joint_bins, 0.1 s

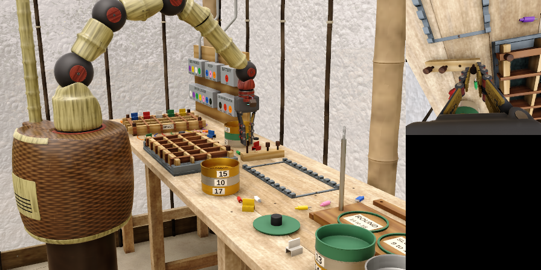R joints 18 36 31 70 0 42 -78, 672 -210 87, 1 0 -100, -87 50 -1, 16. Torso joints 306. Base. Camera -814 -1468 605, 68 69 -25, 71 -71 -3

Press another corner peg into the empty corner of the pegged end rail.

128 120 126 132 128 134 128 19 128 128 128 128
